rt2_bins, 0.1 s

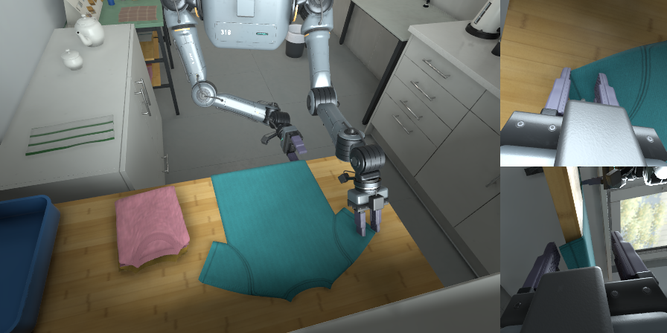R 469 214 886, 95 32 -1, 0 0 100, 75. L 739 384 905, 55 18 -82, 32 -95 0, 36. Base. Camera 1103 42 1600, -63 0 -77, -4 100 3

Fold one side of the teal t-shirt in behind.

0 128 128 128 128 128 128 52 128 128 128 128 127 128 157 128 128 128
